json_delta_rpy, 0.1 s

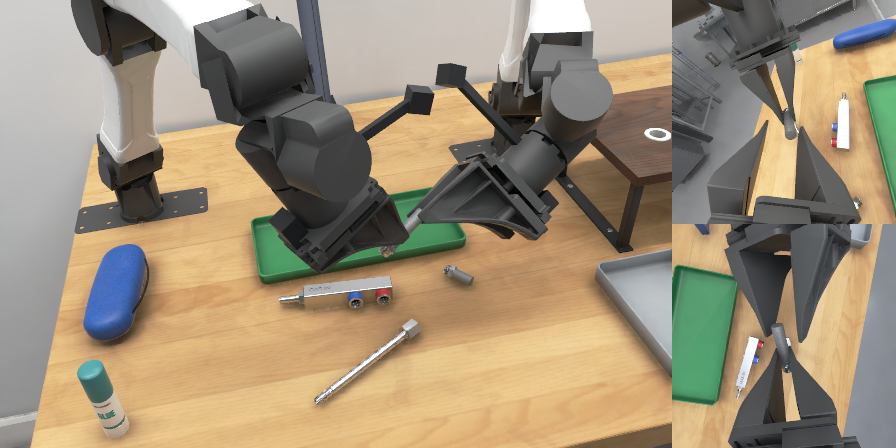R 399 12 146, -3 44 -90, 92 35 14, 12. L 391 43 158, 35 -83 -42, -80 -4 -59, 38. Camera 910 -123 565, -79 11 -61, 19 98 -7

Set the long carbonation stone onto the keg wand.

{"right": {"grip": 0.12}, "left": {"position": {"x": -1.5, "y": -1.6, "z": -3.0}, "rotation": {"roll": 0.3, "pitch": 0.1, "yaw": 0.5}, "grip": 0.29}}
